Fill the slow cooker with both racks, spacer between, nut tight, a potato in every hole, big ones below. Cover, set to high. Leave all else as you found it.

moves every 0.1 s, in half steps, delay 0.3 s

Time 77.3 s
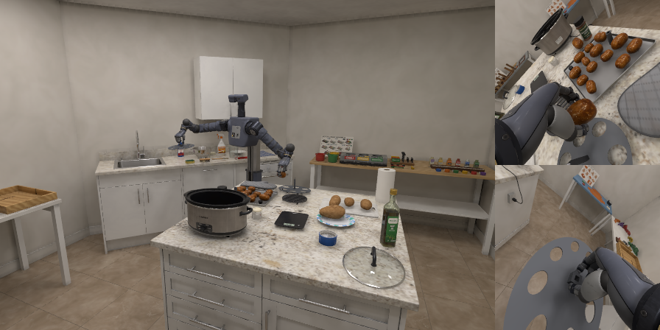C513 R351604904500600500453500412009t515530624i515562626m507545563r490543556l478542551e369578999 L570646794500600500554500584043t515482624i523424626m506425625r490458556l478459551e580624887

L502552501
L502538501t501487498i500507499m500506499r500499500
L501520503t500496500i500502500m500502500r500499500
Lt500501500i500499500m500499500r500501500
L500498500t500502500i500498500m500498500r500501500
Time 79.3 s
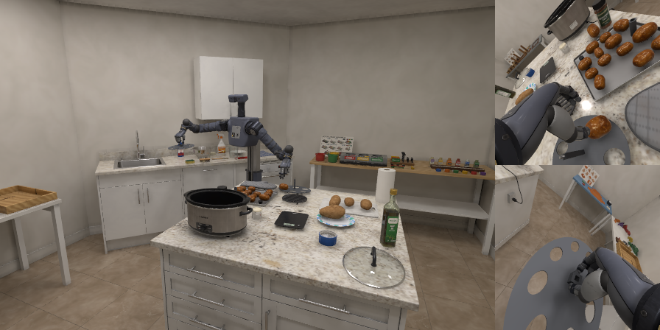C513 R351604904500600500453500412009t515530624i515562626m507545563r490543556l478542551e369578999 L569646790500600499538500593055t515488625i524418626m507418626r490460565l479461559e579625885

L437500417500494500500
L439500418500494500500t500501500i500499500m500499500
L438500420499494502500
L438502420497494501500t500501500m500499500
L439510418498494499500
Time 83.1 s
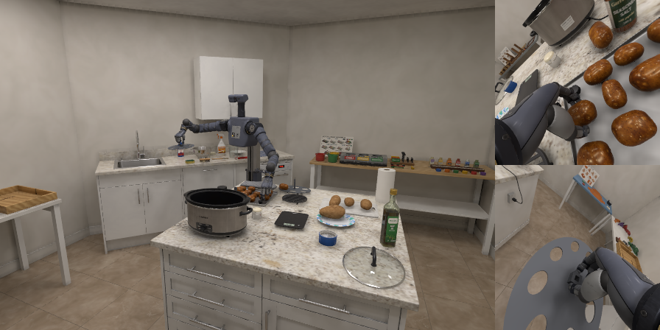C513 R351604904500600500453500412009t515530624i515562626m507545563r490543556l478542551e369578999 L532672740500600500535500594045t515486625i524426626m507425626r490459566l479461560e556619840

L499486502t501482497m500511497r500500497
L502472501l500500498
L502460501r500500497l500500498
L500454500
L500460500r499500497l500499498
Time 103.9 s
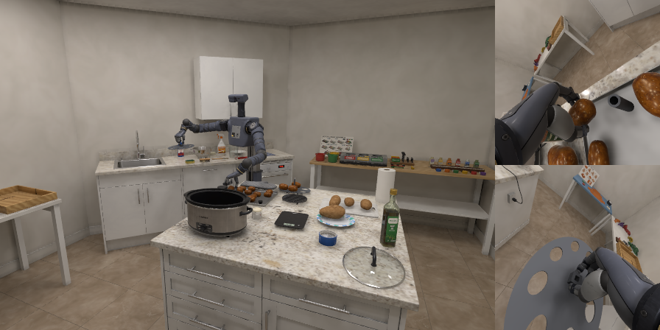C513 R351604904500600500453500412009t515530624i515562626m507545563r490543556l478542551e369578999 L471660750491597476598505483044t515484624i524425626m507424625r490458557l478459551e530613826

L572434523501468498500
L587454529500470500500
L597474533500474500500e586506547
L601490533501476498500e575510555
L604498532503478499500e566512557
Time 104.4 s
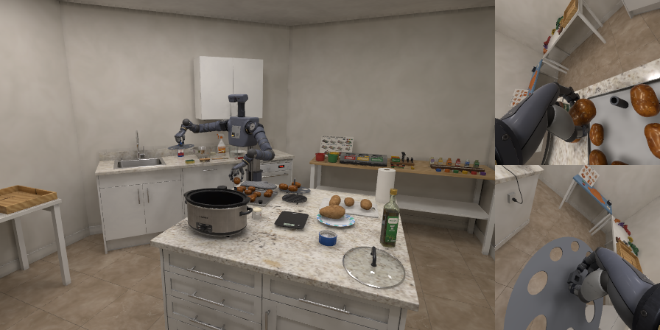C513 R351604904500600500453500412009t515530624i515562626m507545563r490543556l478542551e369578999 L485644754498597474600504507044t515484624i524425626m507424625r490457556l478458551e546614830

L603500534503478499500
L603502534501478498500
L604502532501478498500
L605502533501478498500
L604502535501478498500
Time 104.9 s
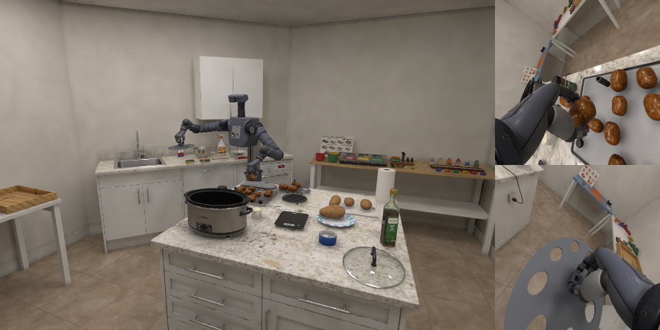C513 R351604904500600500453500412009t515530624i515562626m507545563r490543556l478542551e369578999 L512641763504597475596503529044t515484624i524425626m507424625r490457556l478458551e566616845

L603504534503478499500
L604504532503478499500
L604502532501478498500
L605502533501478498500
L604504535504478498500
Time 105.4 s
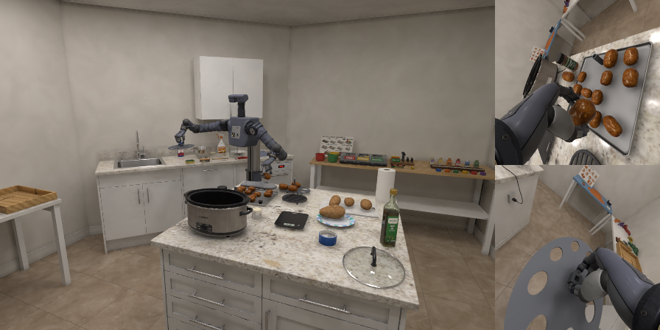C513 R351604904500600500453500412009t515530624i515562626m507545563r490543556l478542551e369578999 L540641772509597477588503548044t515484624i524425626m507424625r490457556l478458551e576620863

L603502534503478499500
L604500532501478498500
L603502534501478498500
L603502534501478498500
L601500533501476498500
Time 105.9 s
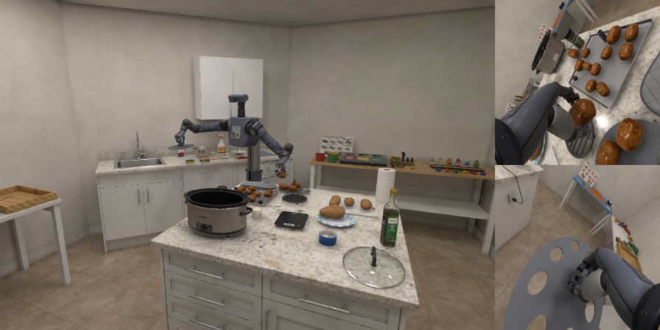C513 R351604904500600500453500412009t515530624i515562626m507545563r490543556l478542551e369578999 L569641781515597480576502565044t515484624i524425626m507424625r490457556l478458551e581622877

L601500533501478498500
L602502531501478498500
L598516531501476498500
L588534528501474498500
L562564520501476498500
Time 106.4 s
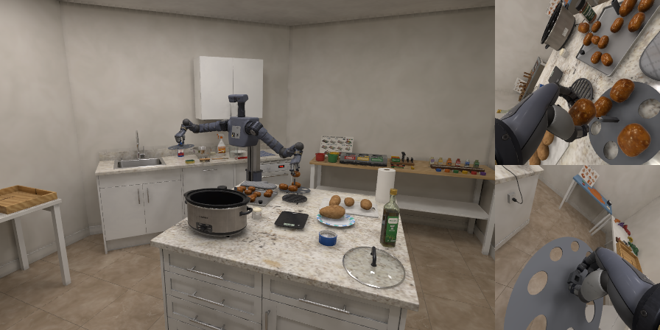C513 R351604904500600500453500412009t515530624i515562626m507545563r490543556l478542551e369578999 L597642790519597484560501580044t515484624i524425626m507424625r490457556l478458551e584620886

L537588512501478498500
L518590506499484497500
L506576501499490497500
L500558500
L500542500500498500500t500487498i499507499m499507498
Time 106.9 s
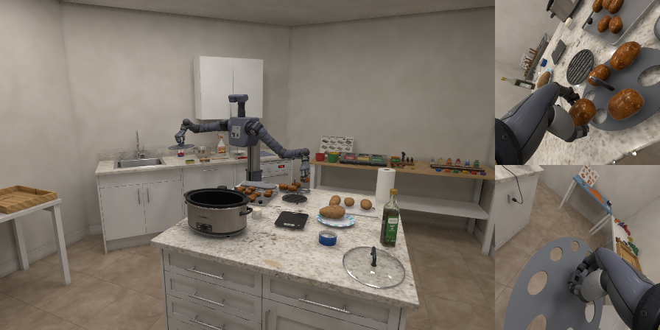C513 R351604904500600500453500412009t515530624i515562626m507545563r490543556l478542551e369578999 L615657796523597490542500591044t515484624i524425626m507424625r490457556l478458551e582622890

L500522500t500495500i500502500m500502500
L499506502t500501500i500499500m500499500
Lt500502500i500498500m501498500
Lt500503500i500497500m500497500
Lt501504500i500496500m500496500
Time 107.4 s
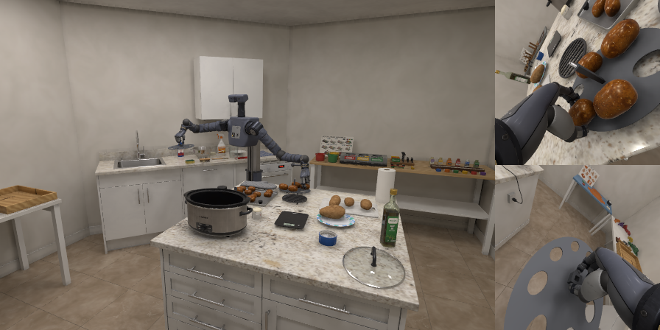C513 R351604904500600500453500412009t515530624i515562626m507545563r490543556l478542551e369578999 L615669796524597490538500592045t515484624i524425626m506424626r490457556l478458551e578626890

Lt500503500i500495500m500496500r500500503l500502504
Lr500501504l500501503
Lr500502507l501502506
Lr500501504l500500503
Lr500499504l500500503
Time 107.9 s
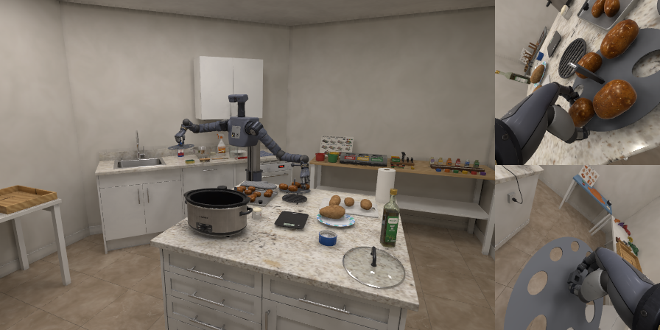C513 R351604904500600500453500412009t515530624i515562626m507545563r490543556l478542551e369578999 L615669796524597490539500592055t515489624i524419626m507419626r490458558l478459552e578626890

Lt500499500r500500502l500500502
Lr500500502
hold
Lr500501501l501500501
L500496500r500501501
L500480500e499500497
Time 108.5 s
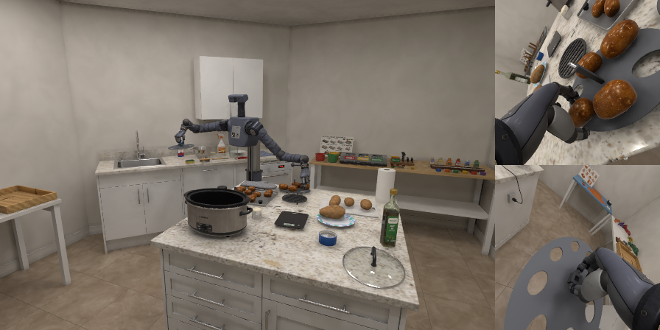C513 R351604904500600500453500412009t515530624i515562626m507545563r490543556l478542551e369578999 L615669796524597490539500592055t515488624i524418626m507418626r490459565l478460558e578626890

L498460499r500500501l500501501
L494436494499500502500
L488416493501500503500
Rt505531487 L476408486501500505500
L461414475503500506500
L442440464503500506500
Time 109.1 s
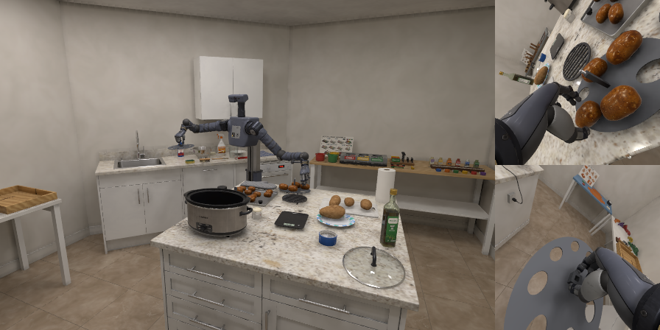C513 R351604904500600500453500412009t515530624i515562626m507545563r490543556l478542551e369578999 L615661795523597490539500592055t515488624i524418626m507418626r490460566l479461559e579625890

L425466454503500506500t500501500
L415486446
L414496445502500504500
L413500447501500505500
L412498449501502505500m500499500
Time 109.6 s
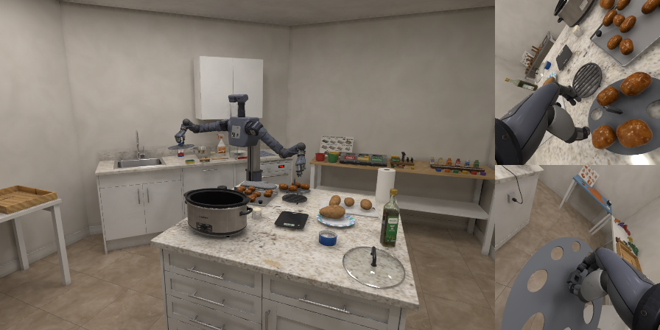C513 R351604904500600500453500412009t517530624i515562626m507545563r490543556l478542551e369578999 L601642788518598492538500592055t515488624i524418626m507418626r490460566l479461560e583621884

L412498449501502505500
L413500447501500505500
L411500446501500505500
L411498446501500505500t500501500i500499500
Rt502531486 L413498447500500504500
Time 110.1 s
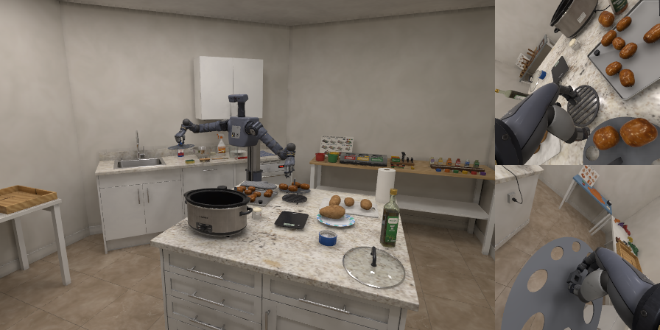C513 R351604904500600500453500412009t517530624i515562626m507545563r490543556l478542551e369578999 L577642773514599494539500592056t515489624i524418626m507418626r490460566l479461560e579621871

L414500448500500504500
L413500447501500505500
L413498447501500505500i500499500m499499500
L412498449501500505500
L412500449500500504500
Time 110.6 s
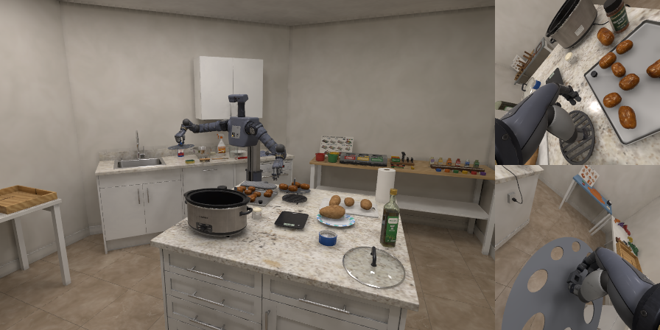C513 R351604904500600500453500412009t516530624i515562626m507545563r490543556l478542551e369578999 L552642759510599496539500592057t515489624i524417626m507417626r490460566l479461560e573619856

L413500447500500504500
L413500447500500507500t500501500m500499500
L413506447500500507500e430492450
L415520451501502505500
L429542459501502505500
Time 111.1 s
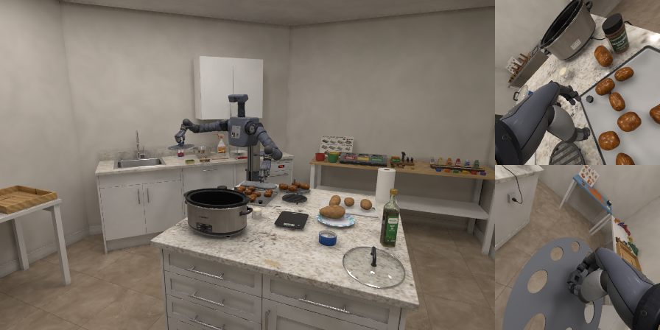C513 R351604904500600500453500412009t516530624i515562626m507545563r490543556l478542551e369578999 L528642744507600498539499592058t515490624i524416626m506417626r490460566l479461560e562614839

L448560470499500506500
L468560484500500504500
L485544494500500504500
L497524498
hold
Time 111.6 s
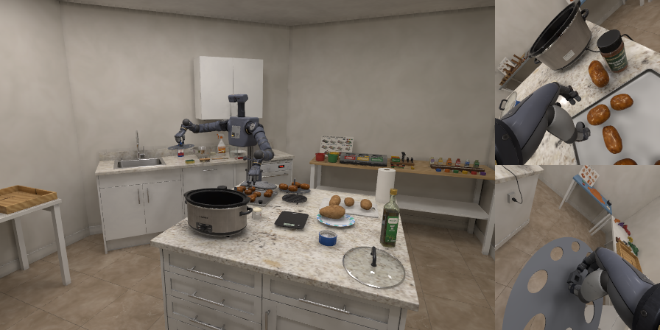C513 R351604904500600500453500412009t516530624i515562626m507545563r490543556l478542551e369578999 L508650732502600500539500592059t515490624i524416626m506416626r490460566l479461560e543613829

hold
L499500502
hold
hold
L502518501
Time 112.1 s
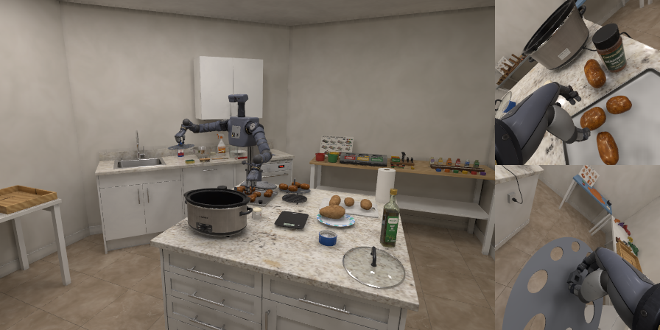C513 R351604904500600500453500412009t516530624i515562626m507545563r490543556l478542551e369578999 L506656731500600500539500592059t515490624i524416626m506416626r490460566l479461560e540614829

L502538501500498500500
L502556501
L501562498500498500500
L500556500
L500540500
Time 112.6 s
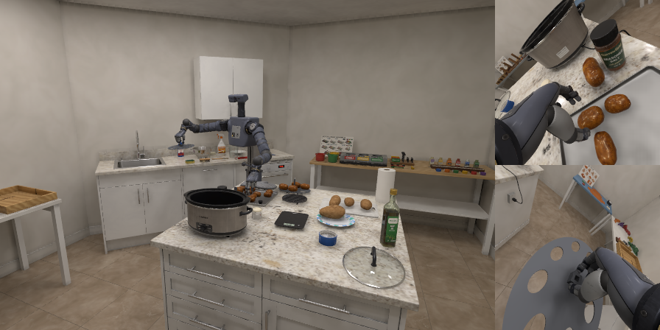C513 R351604904500600500453500412009t516530624i515562626m507545563r490543556l478542551e369578999 L506660731500600500538500592059t515490624i524416626m506416626r490460566l479461560e540615829

L502520501
L499506502
hold
Lt500496500i500503500m500504500
Lt500488500i500511500m500512500
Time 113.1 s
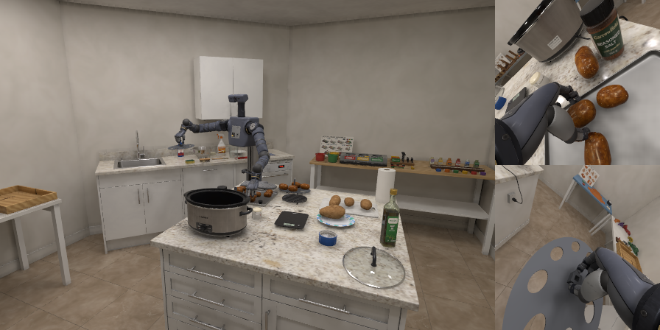C513 R351604904500600500453500412009t516530624i515562626m507545563r490543556l478542551e369578999 L506672731500600500538500593059t515490624i524416626m506416626r490460566l479461560e536617830

Lt500488500i500511500m500512500
Lt500489500i500512500m500513500
Lt500499499i499502499m500502499
Lt501491499i499504499m500504498r500500498l500500499
Lt501483497i499506498m500506497r500500497l501500497
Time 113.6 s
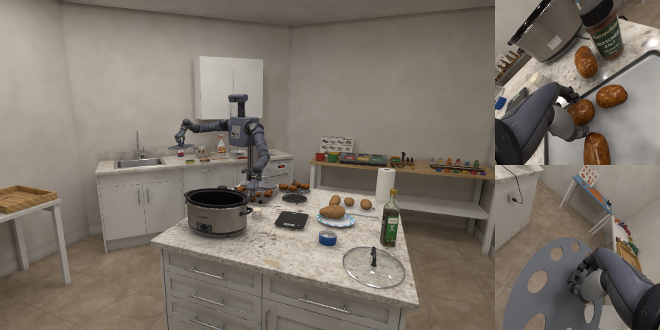C513 R351604904500600500453500412009t516530624i515562626m507545563r490543556l478542551e369578999 L506673731500600500538500593045t515484625i524424626m506424626r490460566l479461560e536617830

Lt501481497i499508499m500507498
L502496501t501481496i499510498m500509497r500500497
Rt501531487 L502484501r500500497l501499497
L503472499t501482497
L500460500m500509498r500500497
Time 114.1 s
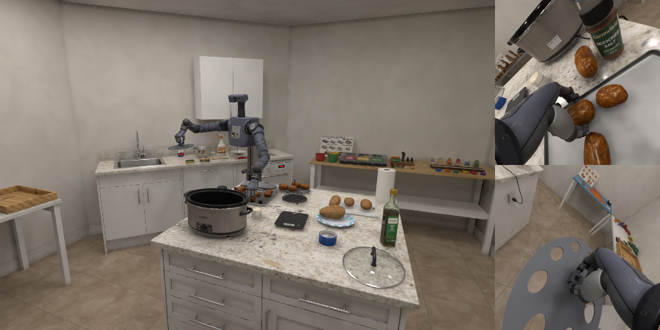C513 R351604904500600500453500412009t516530624i515562626m507545563r490543556l478542551e369578999 L506673731500600500537500593043t515483624i524425625m506425625r490460564l479461557e536617830

L500454500r500500497l500500498
L502460501
L502470501r500499497l500500498
Rt505531487
L500494500
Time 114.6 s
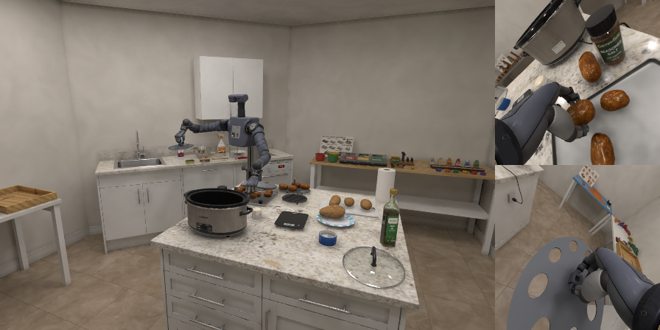C513 R351604904500600500453500412009t513530624i515562626m507545563r490543556l478542551e369578999 L506665731500600500537500593043t515483624i524426625m506425625r490460560l479460554e538616830

L500498500r499499499l500499499
hold
hold
Li499509499r500498499l500499499
L503488502501500498500
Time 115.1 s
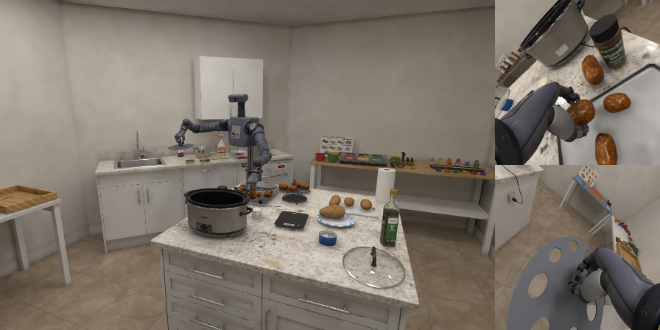C513 R351604904500600500453500412009t514530624i515562626m507545563r490543556l478542551e369578999 L506661731500600500537500593043t515483624i524426625m506425625r490459557l479460552e539616829

L509468505
L520446509503500499500
L535428516505500499500
L553428524506500497500
L573440533506500497500
Rt506531487 L587460541508502498500
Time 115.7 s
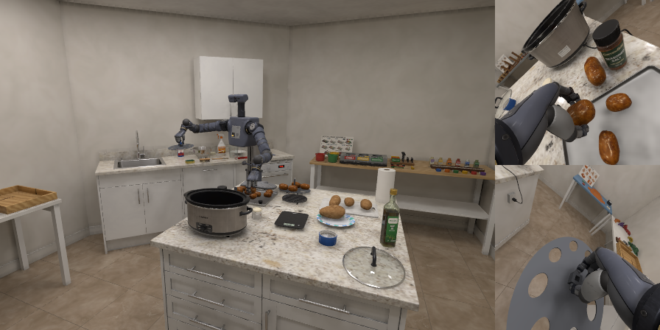C513 R351604904500600500453500412009t514530624i515562626m507545563r490543556l478542551e369578999 L508655732501600501537499593043t515483624i524425626m506425625r490457556l478458551e542614829

L594480545507502500500
L596492546507500500500
L598498545506500497500
L598500545506502497500
L597500547506502497500
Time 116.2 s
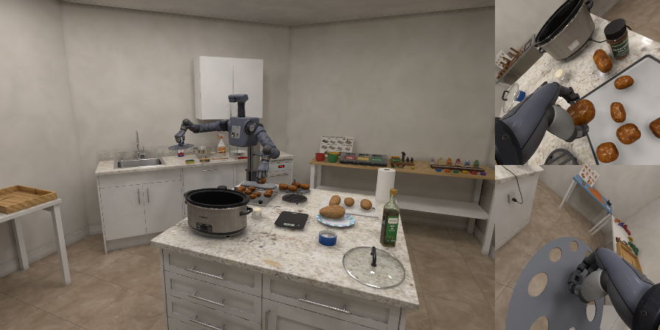C513 R351604904500600500453500412009t515530624i515562626m507545563r490543556l478542551e369578999 L528642742503600506538493592043t515483624i524425626m506425625r490457556l478458551e558611834

L597500547506500497500
L598500545506500497500
L598502545506500497500
L597502547506500497500
L597502547508500498500
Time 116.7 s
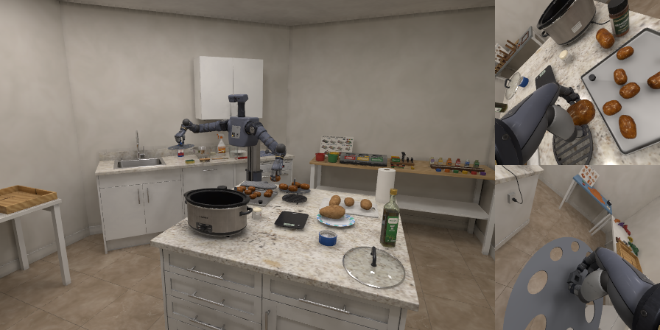C513 R351604904500600500453500412009t516530624i515562626m507545563r490543556l478542551e369578999 L554641754505599511538488592043t515483624i524425626m506425625r490457556l478458551e571612845

L598500545506500497500
L598500545506502497500
L597500547506502497500
L594508545506500497500
L589524542506500497500
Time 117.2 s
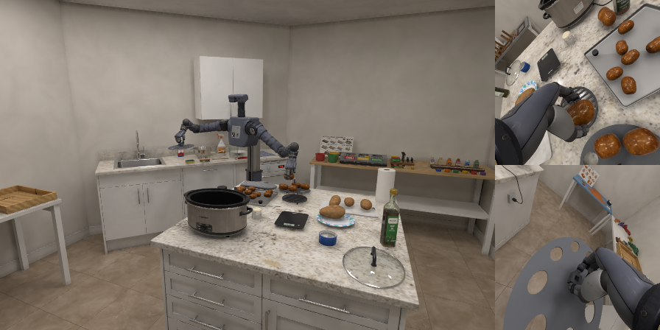C513 R351604904500600500453500412009t516530624i515562626m507545563r490543556l478542551e369578999 L581641766507598517538482591043t515483624i524425626m506425625r490457556l478458551e578612854

L571550534506500497500
L546580520505500496500
L525590510504500498500
L511580504
L503564502501500498500
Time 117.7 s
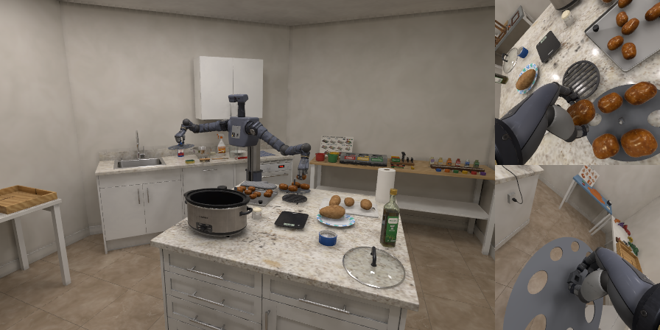C513 R351604904500600500453500412009t516530624i515562626m507545563r490543556l478542551e369578999 L605647778509597522538476589043t515483624i524425626m506425625r490457556l478458551e583609859

L501548503
L501530503t501491499i500505499m500505499
Lt499500500i500501500m500501500
Lt500502500i500498500m500498500
Lt500502500i500497500m500497500
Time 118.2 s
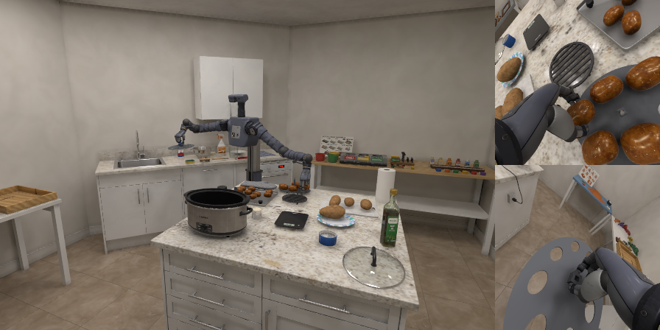C513 R351604904500600500453500412009t516530624i515562626m507545563r490543556l478542551e369578999 L608667779510596524538473589043t515483624i524425626m506425625r490457556l478458551e580613858

Lt500503500i500496500m500496500
Lt500504500i500493500m500495500r500501502l500501501
Lt500503500i500495500r500504504l501502505
Li500497500r500501505l500501504
Lt501500500r500501503l501502504
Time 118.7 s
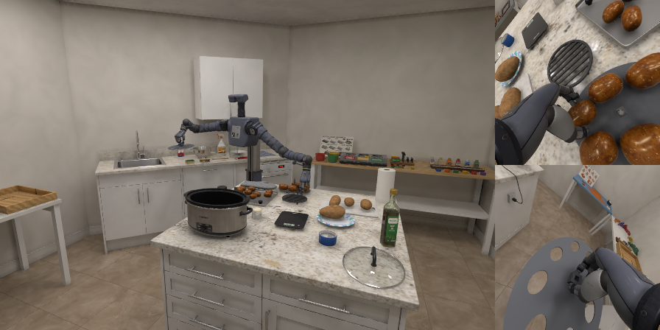C513 R351604904500600500453500412009t516530624i515562626m507545563r490543556l478542551e369578999 L608669779511596524538474589049t515486624i524422626m506422626r490457556l478458551e580613858

Li499501500r500499504l500501504
L500490500l501501504
L500470500500502500500t500499500r500499503
L496444500499506502500r500500502
L488420500497512501500l500500501
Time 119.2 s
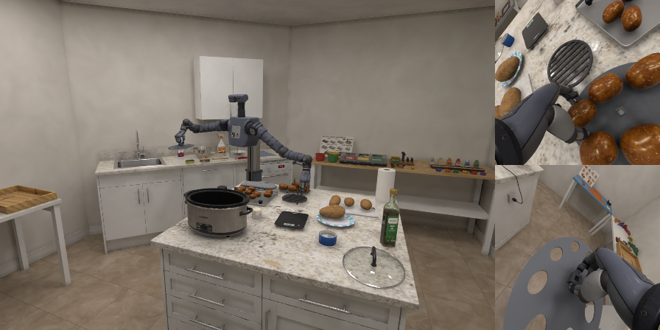C513 R351604904500600500453500412009t516530624i515562626m507545563r490543556l478542551e369578999 L608668779511596524538474589056t515489624i524418626m506418626r490459561l479461556e580613858

L479406500497518501500r500501501
L470404499496524502500r500501501
L451416497497528505500t500499500i500501500m500501500
L427440495497528505500r500501501
L407464493497528505500t500497500m500502500
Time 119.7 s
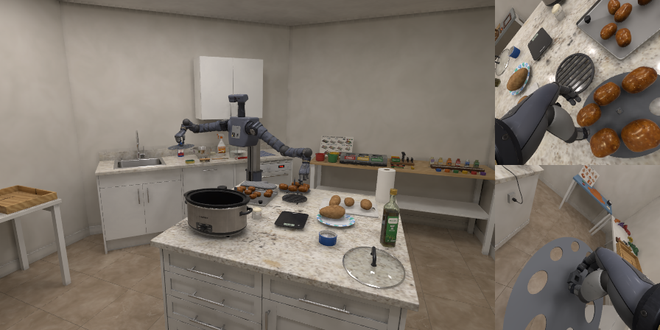C513 R351604904500600500453500412009t516530624i515562626m507545563r490543556l478542551e369578999 L606652779512597521545475586055t515488624i523418626m506418626r490459565l479461559e583610859

L398486492499526506500t500492499i500504499m500504499r500500499l500500499
L395498490499524506500t500498500i500501500m500502500r499500500l501500500
L395502490499524506500i500501500m500501500
L395502490499524506500r500500501l500500501
Rt503531487 L397502491499524506500t500501500i500501500
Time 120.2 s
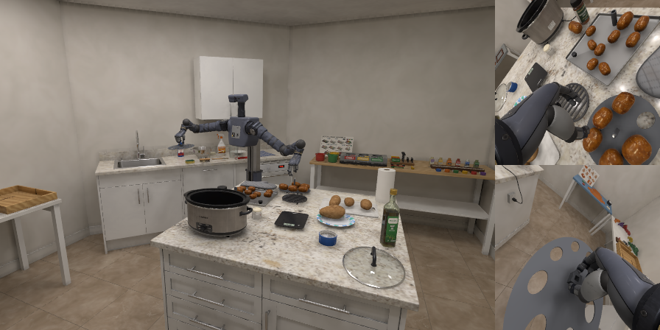C513 R351604904500600500453500412009t516530624i515562626m507545563r490543556l478542551e369578999 L585637777513598515567480572050t515485624i523420626m506420626r490460566l479461559e582610858

L394500492499524506500t500497500i500502500m500502500
L394500492497524505500t500492499i500504499m500504499r500500498l500499498
L395500490496524507500t500497500i500501500m500502500r500499500l501500500
L397500491498524508500t500501500i500501500r500500501
L397500491499524506500t500503500r500500501
